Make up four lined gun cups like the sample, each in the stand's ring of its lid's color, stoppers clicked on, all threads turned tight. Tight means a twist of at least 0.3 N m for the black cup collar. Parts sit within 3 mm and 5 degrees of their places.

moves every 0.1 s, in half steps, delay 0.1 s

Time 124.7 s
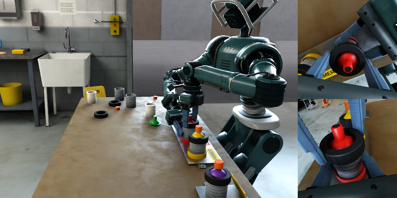C517 R543615499531534411406499467056e535587623 L541605501500600500571500570068e588554443

L499502502500602500500
L499502502500602500500
L500502503502604501500
L502502501502604501500
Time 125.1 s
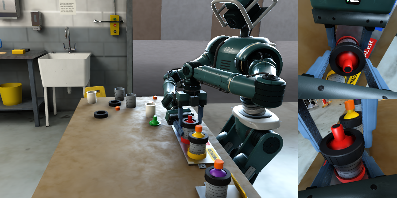C517 R543615499531534411406499467056e535587623 L541605501501600500600499500068e587555443

L502500501502604501500
L499500502502602501500e500494500
L499502502502604501500
L499502502502604501500
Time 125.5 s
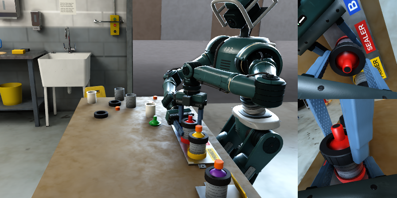C517 R543615499531534411406499467056e535587623 L541605501501600500577499436068e587555443

L500500503502604501500
L500500503502604501500
L500500503502604501500
L499502502502602501500
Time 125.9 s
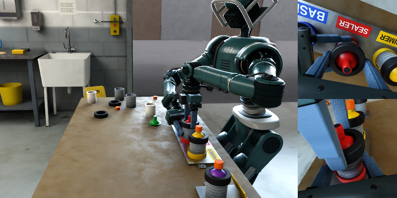C517 R543615499531534411406499467056e535586623 L541605501501600499509499400068e587555443

L499502502503596500500e501494498
L502500501503560500500
L502500501502520501500
hold
